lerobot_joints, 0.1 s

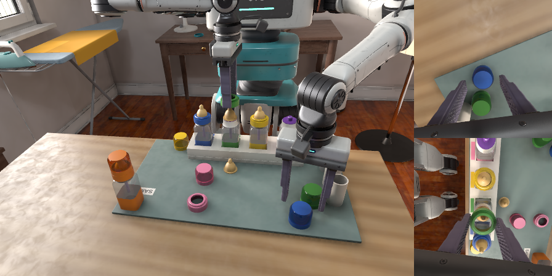R joints 102 26 -93 120 -80 87 -171, 333 -58 202, 0 0 -100, 100 -10 0, 52. L joints 90 19 -106 62 -82 75 -151, 577 139 80, 0 0 -100, -23 -97 0, 68. Torso joints 374. Base. Camera 1050 57 558, -80 -21 -56, -21 98 -7
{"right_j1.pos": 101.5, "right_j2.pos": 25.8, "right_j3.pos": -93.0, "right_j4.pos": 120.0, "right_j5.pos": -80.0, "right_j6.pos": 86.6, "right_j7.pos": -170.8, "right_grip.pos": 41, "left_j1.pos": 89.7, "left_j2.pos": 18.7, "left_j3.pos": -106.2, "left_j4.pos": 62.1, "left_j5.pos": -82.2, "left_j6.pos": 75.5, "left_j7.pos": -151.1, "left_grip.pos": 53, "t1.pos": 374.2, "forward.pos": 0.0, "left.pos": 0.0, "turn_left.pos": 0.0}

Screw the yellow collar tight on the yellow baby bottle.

{"right_j1.pos": 99.8, "right_j2.pos": 26.0, "right_j3.pos": -94.4, "right_j4.pos": 120.4, "right_j5.pos": -82.5, "right_j6.pos": 85.4, "right_j7.pos": -170.5, "right_grip.pos": 33, "left_j1.pos": 88.1, "left_j2.pos": 18.1, "left_j3.pos": -106.5, "left_j4.pos": 60.9, "left_j5.pos": -82.8, "left_j6.pos": 74.2, "left_j7.pos": -151.5, "left_grip.pos": 53, "t1.pos": 374.2, "forward.pos": 0.0, "left.pos": 0.0, "turn_left.pos": 0.0}
